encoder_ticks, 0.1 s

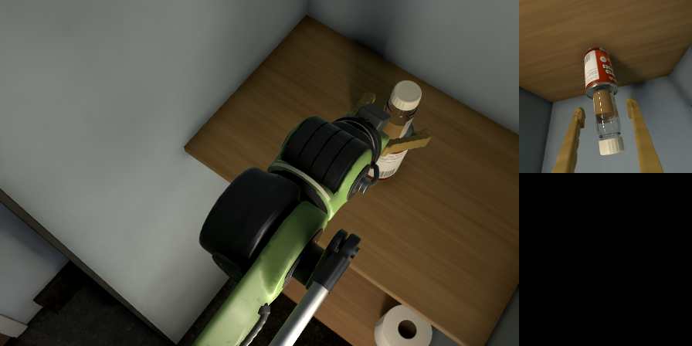R joints -36 2 85 -4 39 5, 688 442 659, 65 41 -64, -54 84 0, 80. Torso joints 12. Camera 386 121 1317, 12 41 -90, 95 -30 -1
1643,2075,3012,1999,2494,2106,80,12

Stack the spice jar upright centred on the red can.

1640,2031,3000,1995,2494,2111,96,12
